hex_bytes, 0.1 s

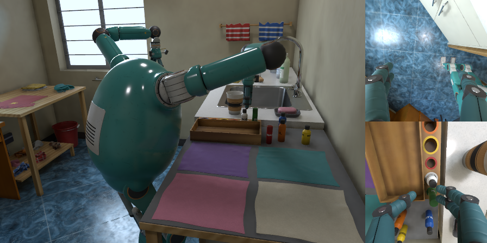R 284 393 1274, 0 100 0, 24 0 97, 39, tips 0 -29 146, 12 27 146, -12 27 147. L -164 318 1719, 0 100 0, 54 0 -84, 126, tips 0 75 145, 12 -74 147, -12 -74 147. Base. Camera 524, -1 35 94, 100 4 0

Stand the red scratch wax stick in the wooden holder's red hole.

7A47517F87FF7FF7E7B20800800800800800800800800800800800800800800800000800800800800800800800800800800800800
